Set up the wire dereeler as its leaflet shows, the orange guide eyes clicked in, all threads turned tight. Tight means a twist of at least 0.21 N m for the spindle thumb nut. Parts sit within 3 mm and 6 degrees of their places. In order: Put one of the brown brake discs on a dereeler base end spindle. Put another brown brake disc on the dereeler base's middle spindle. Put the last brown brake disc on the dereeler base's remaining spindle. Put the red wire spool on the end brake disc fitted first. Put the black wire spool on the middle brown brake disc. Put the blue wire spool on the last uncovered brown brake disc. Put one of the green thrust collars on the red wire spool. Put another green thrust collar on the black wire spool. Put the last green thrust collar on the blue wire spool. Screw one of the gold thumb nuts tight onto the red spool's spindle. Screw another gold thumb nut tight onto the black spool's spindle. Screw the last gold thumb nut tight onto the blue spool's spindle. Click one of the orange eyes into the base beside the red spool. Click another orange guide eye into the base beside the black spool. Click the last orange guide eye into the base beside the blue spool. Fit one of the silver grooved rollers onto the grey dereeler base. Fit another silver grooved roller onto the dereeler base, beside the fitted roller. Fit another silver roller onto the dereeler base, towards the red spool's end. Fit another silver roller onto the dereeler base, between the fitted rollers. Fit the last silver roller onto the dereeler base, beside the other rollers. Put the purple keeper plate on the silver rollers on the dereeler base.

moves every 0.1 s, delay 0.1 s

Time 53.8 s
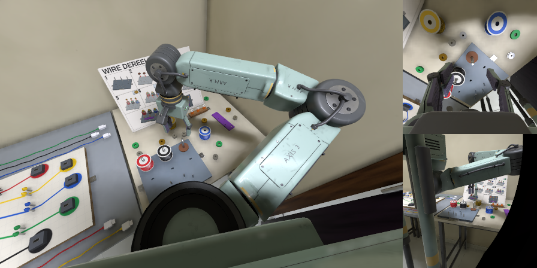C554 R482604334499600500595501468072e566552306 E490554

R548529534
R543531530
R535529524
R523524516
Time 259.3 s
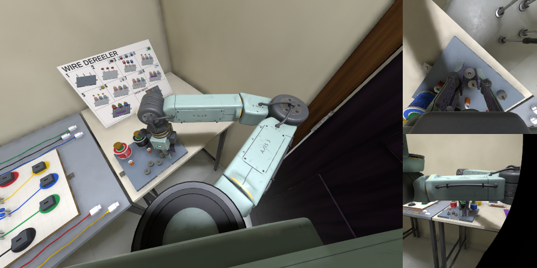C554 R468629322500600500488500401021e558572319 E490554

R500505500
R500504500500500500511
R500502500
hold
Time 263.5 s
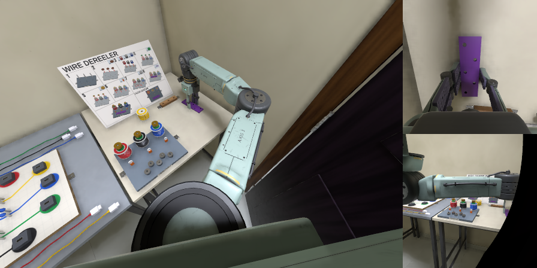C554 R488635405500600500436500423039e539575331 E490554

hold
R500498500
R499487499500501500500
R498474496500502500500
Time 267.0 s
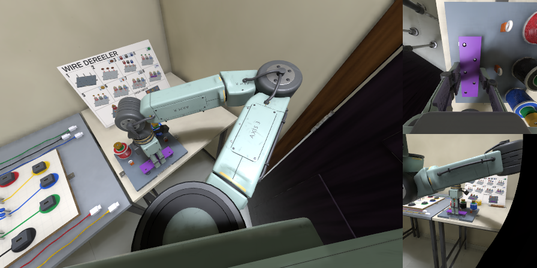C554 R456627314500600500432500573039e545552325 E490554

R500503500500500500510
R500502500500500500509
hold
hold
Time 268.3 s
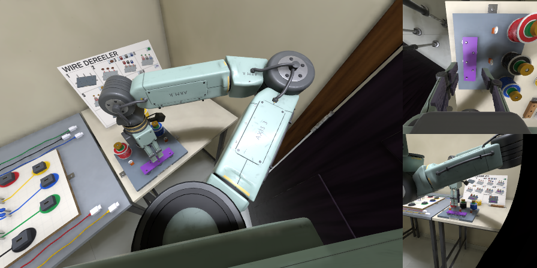C554 R456610314500600500432500573054e546545321 E490554

R500485500
R500493500
hold
hold
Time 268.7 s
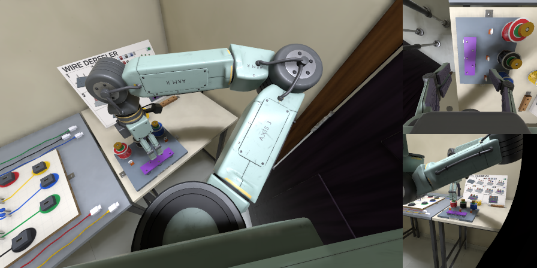C554 R456602314500600500432500573080e546542320 E490554

hold
hold
hold
hold
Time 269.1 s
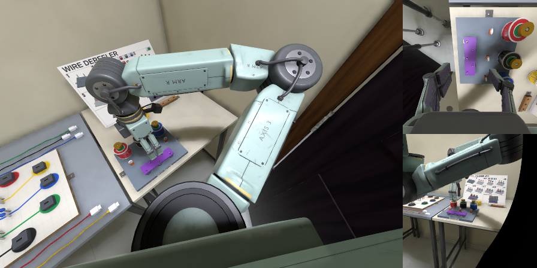C554 R456602314500600500432500573080e546542320 E490554

hold
hold
hold
hold
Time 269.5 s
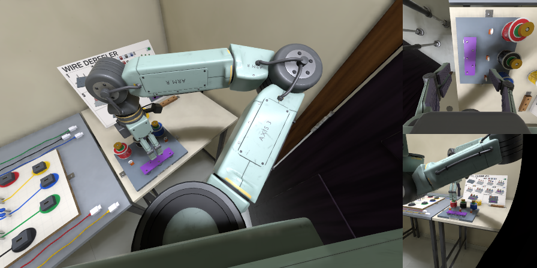C554 R456602314500600500432500573080e546542320 E490554

done
